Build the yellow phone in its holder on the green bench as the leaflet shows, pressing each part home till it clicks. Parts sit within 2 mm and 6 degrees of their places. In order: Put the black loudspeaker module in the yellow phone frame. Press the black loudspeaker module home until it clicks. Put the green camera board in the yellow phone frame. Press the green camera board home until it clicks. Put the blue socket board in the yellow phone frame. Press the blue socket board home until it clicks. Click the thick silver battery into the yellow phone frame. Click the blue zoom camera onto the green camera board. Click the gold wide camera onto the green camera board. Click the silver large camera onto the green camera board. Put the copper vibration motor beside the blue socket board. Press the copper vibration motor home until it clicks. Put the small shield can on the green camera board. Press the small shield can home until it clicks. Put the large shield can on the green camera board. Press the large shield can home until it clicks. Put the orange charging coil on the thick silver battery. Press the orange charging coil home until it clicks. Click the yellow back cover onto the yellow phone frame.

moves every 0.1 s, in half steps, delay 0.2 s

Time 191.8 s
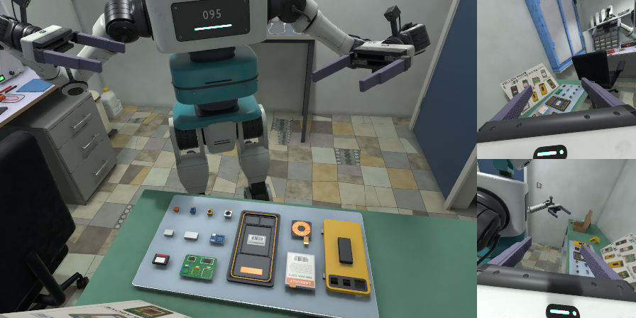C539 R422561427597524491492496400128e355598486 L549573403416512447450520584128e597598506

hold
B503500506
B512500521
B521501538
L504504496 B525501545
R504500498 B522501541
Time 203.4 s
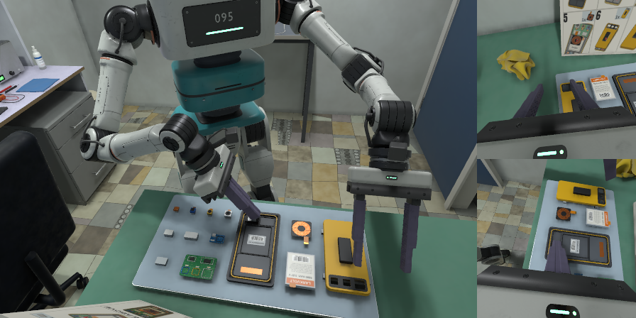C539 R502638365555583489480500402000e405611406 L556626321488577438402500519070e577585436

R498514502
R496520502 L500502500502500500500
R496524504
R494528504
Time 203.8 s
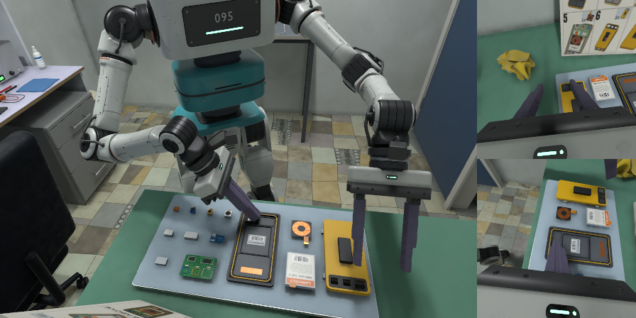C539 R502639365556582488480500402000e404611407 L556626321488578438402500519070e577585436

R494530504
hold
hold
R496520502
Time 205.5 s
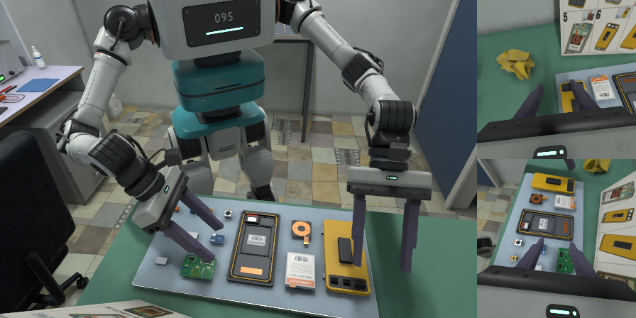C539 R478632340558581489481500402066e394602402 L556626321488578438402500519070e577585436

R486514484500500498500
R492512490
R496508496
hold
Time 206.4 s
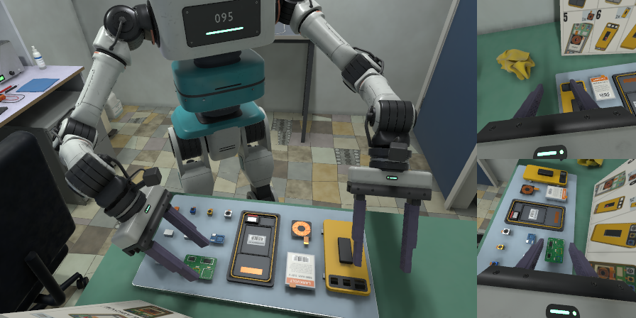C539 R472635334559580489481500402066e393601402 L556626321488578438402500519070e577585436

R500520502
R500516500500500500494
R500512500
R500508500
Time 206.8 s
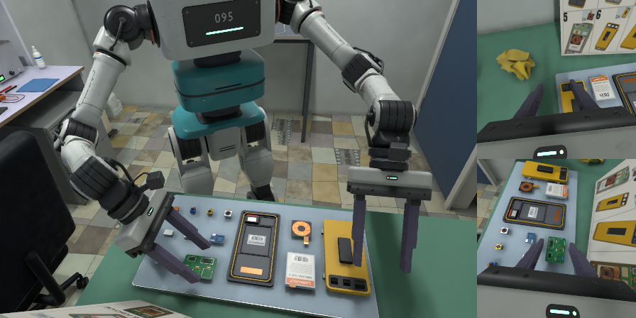C539 R472639335558581488480500402066e393603403 L556626321488578438402500519070e577585436

hold
hold
R500500500500500500495
hold
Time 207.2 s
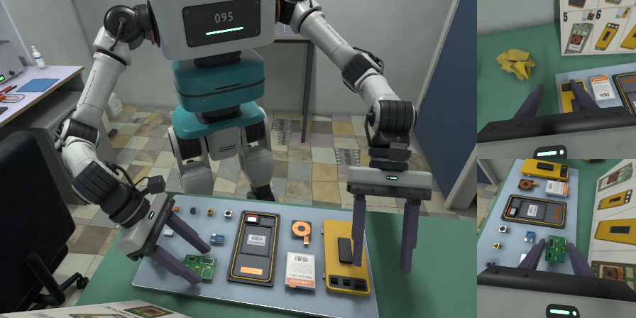C539 R472640335558581489480500402060e393603403 L556626321488578438402500519070e577585436

R500500500500500500495
hold
R500500500500500500496
hold
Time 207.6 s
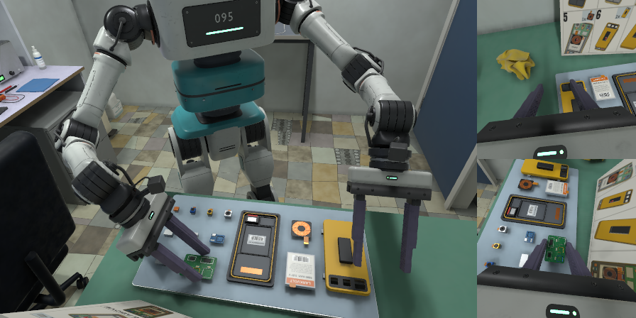C539 R472640335558581489480500402050e393603403 L556626321488578438402500519070e577585436

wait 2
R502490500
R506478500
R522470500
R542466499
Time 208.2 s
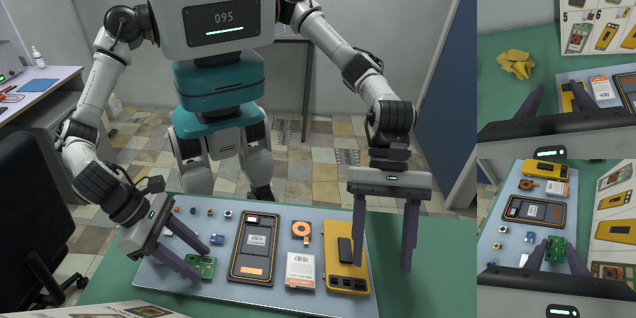C539 R473639335558581489480500402049e393602403 L556626321488578438402500519070e577585436

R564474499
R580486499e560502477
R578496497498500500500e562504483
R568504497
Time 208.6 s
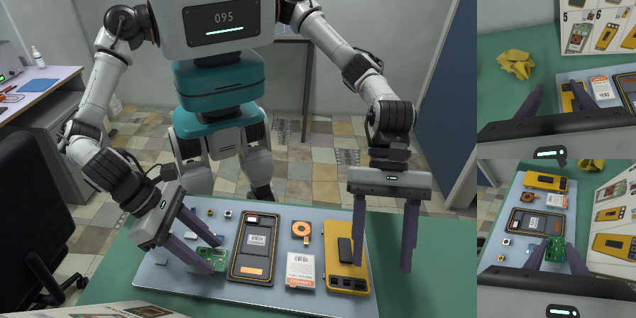C539 R484633334558581489480501402050e402601397 L556626321488578438402500519070e577585436

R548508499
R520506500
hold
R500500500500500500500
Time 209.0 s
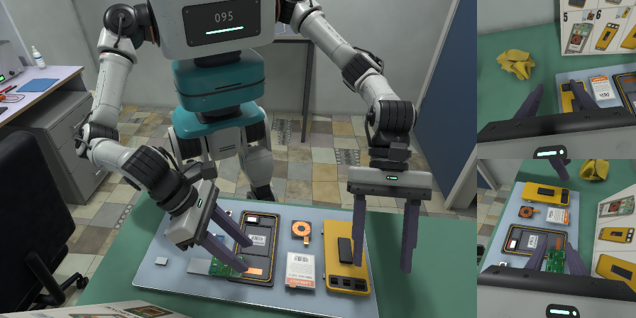C539 R497633334558581489481500402046e410602395 L556626321488578438402500519070e577585436

R494498500
R484496500500500498500
R474498502498498494500
R466504502498498494520
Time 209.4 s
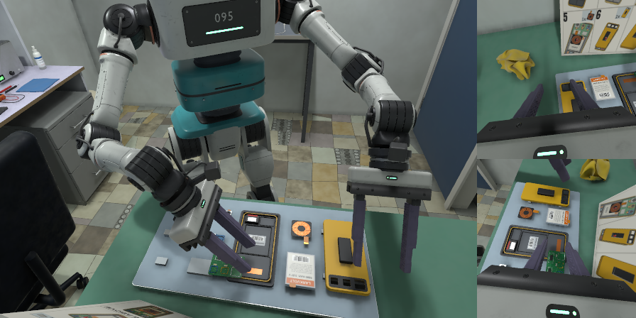C539 R496633334558581488480500402046e409602396 L556626321488578438402500519070e577585436

R470510500500498494500
R484514502
R494510500
R498504500
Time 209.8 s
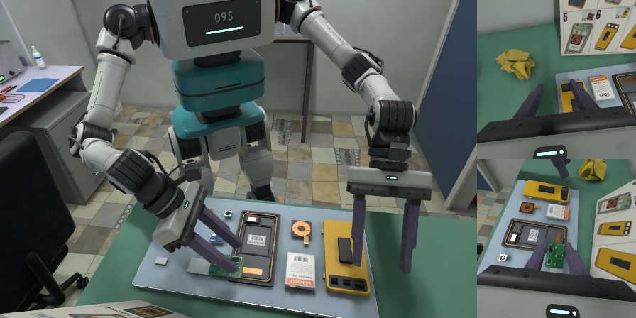C539 R490635334562578489482500402046e403603399 L556626321488578438402500519070e577585436

hold
hold
hold
R492508498
R486516498
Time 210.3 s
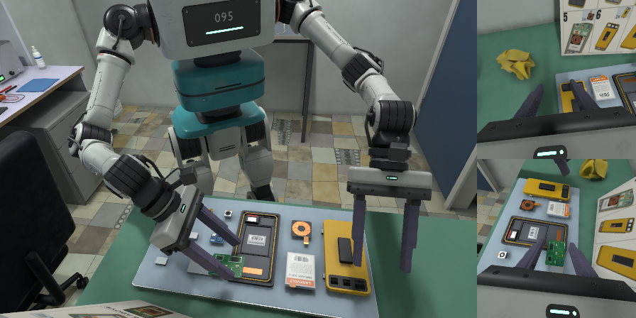C539 R489635335562578489482500402066e403603399 L556626321488578438402500519070e577585436

R490518500
R496516500500500500494
R500512500
R500506500
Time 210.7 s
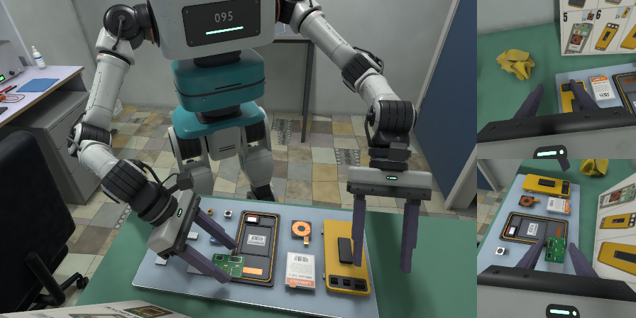C539 R487639334562578489482500402066e402604400 L556626321488578438402500519070e577585436

R500502500
hold
hold
R500500500500500500493
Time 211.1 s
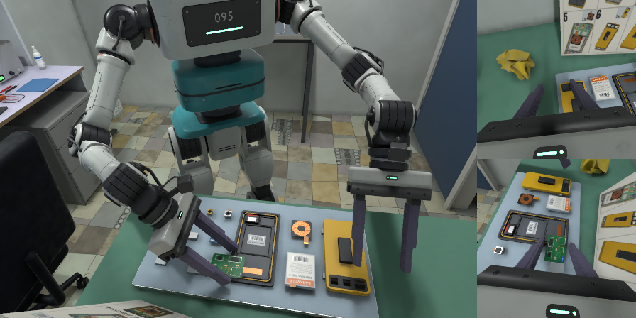C539 R487640334562578489482500402063e402604400 L556626321488578438402500519070e577585436

hold
R500500500500500500495
hold
R500500500500500500495
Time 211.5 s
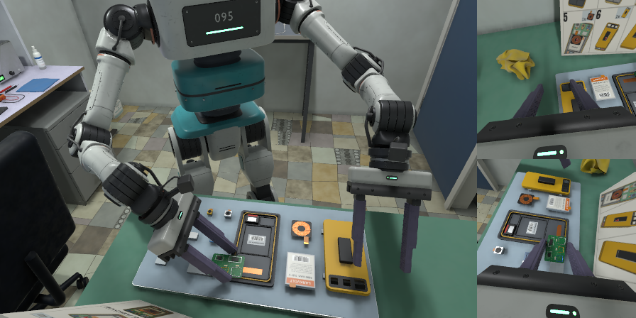C539 R487640334562578489482500402051e402604400 L556626321488578438402500519070e577585436

hold
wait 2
R500490500
R504480500
R516470500
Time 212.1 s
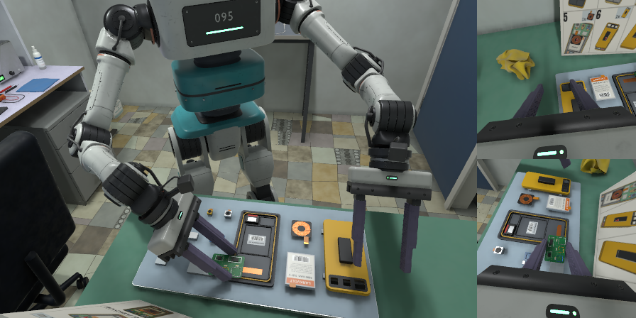C539 R487640334562578489482500402049e402604400 L556626321488578438402500519070e577585436

R532466500500502502500
R548476499500502504500
R556494499500500506500
R546508497
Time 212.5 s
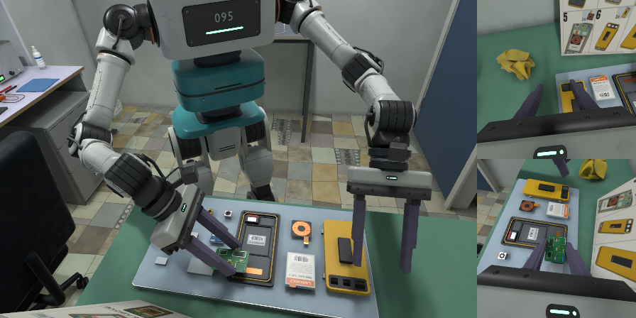C539 R494633334560579488481500402049e407602397 L556626321488578438402500519070e577585436

R532516498500502502500e532506498
R518518500
R508516500
hold
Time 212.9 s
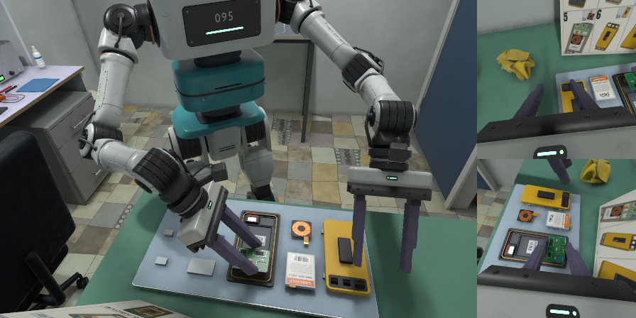C539 R502635334558580488481500402049e414602395 L556626321488578438402500519070e577585436

hold
R500500502
hold
R500500500
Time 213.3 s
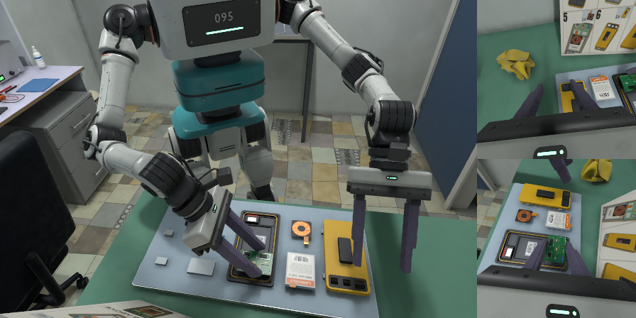C539 R502637334559580488480500402049e414602395 L556626321488578438402500519070e577585436

hold
hold
R494506500
R488512500
R490510498502500500500
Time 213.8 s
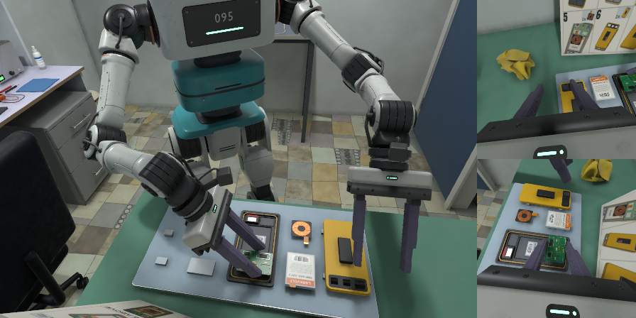C539 R502637334558580488480500402049e413603396 L556626321488578438402500519070e577585436

R498508500
hold
R500504500500500502510
R498500500500500500506
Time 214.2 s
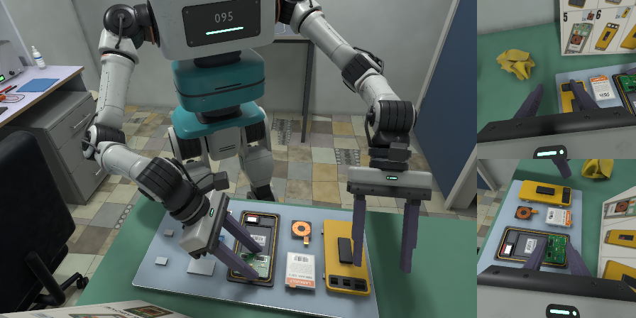C539 R501639334558580489480500402049e413603396 L556626321488578438402500519070e577585436

hold
R500500500
hold
hold
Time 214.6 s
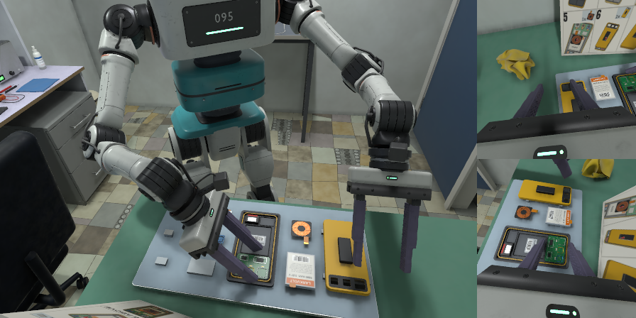C539 R500639334558580489480500402059e413603396 L556626321488578438402500519070e577585436

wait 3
R500496500
R500494500
R500494498
hold
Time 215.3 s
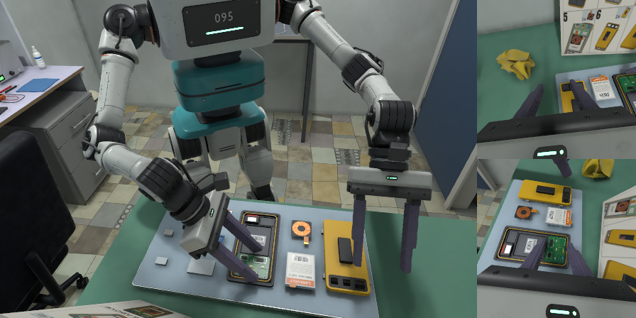C539 R500639334558580489481500402055e413603396 L556626321488578438402500519070e577585436

hold
R502500500500500500460
R502500500500500500460
R500500500500500500460
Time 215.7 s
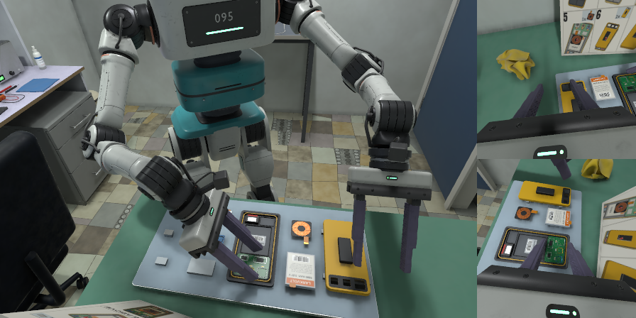C539 R501638334558580489480500402055e413603396 L556626321488578438402500519070e577585436

hold
hold
R500500500500500500462
hold
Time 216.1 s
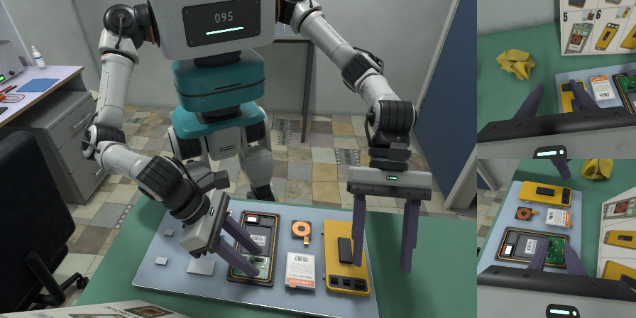C539 R501638334558580489480500402017e413603396 L556626321488578438402500519070e577585436

hold
hold
hold
R500502500
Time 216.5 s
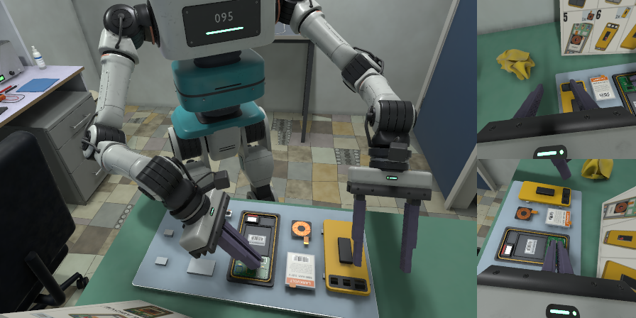C539 R501638334558580489480500402000e413603396 L556626321488578438402500519070e577585436

R500506500
R500512502
R500514502
R498516502
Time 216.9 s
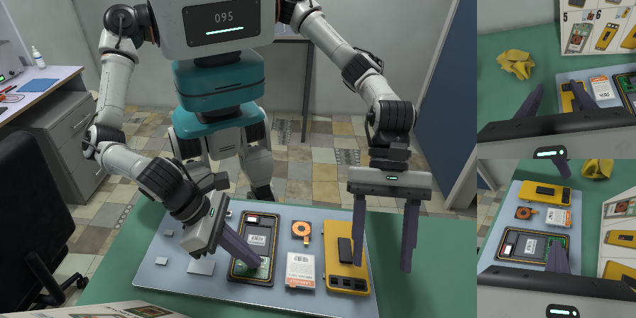C539 R501639334559580489480500402000e413603396 L556626321488578438402500519070e577585436

R496520502500500502500
R496524504
R496528504
R494532504
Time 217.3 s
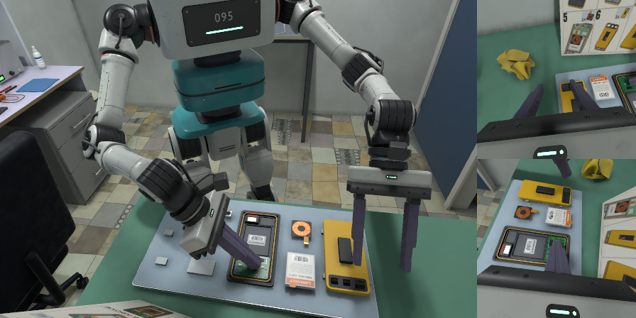C539 R501639334559580487481499402000e412603397 L556626321488578438402500519070e577585436

hold
hold
R496520504
R496506504
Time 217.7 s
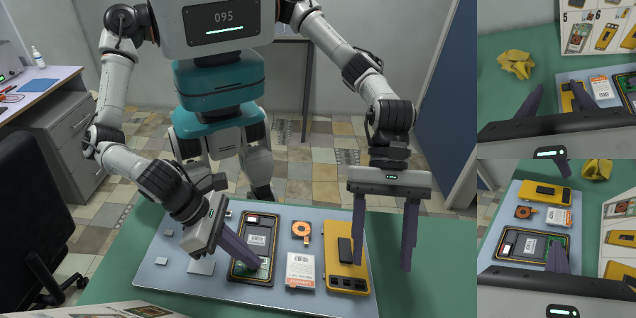C539 R501640334560579487481499402000e412604397 L556626322488578438402500519070e577585436

R492482508
R482460516502498504538
R462456532e466498508
R445472551502500504500
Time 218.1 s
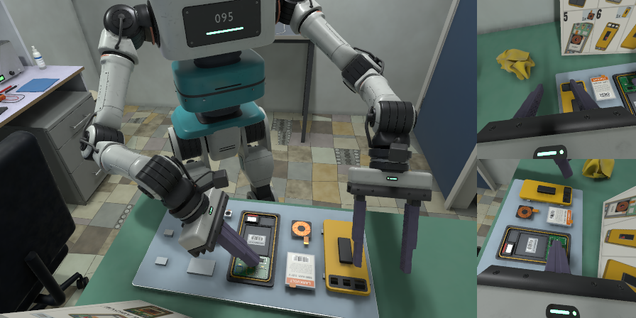C539 R499635336558581489481500402000e410602396 L556626321488578438402500519070e577585436

R443488555502500504500
R449500551
R459510541502498502500
R468516530
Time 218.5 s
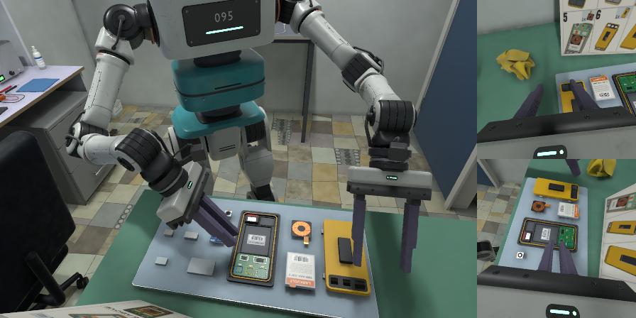C539 R487632347556582489481499402036e398604402 L556626321488578438402500519070e577585436

R480516518502500502500
R490514510
hold
hold
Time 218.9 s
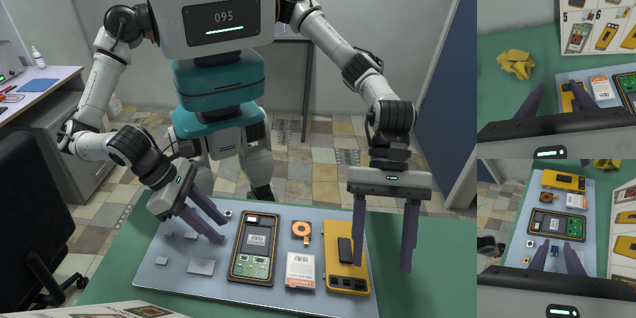C539 R482635352555583490481500402038e392605406 L556626321488578438402500519070e577585436

hold
hold
R500502500
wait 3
Re494494496
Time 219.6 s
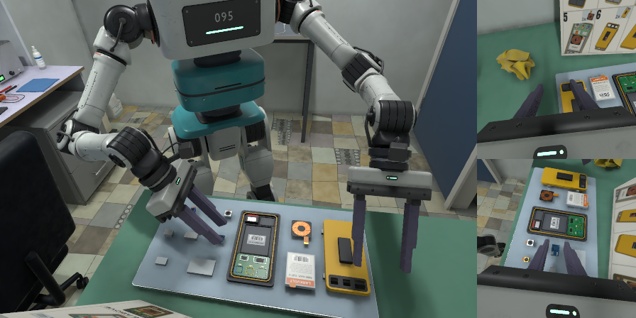C539 R482635352555583490481500402038e392605406 L556626321488578438402500519070e577585436

Re476472486
R500498500e466454478
Re466450476
Re470450478
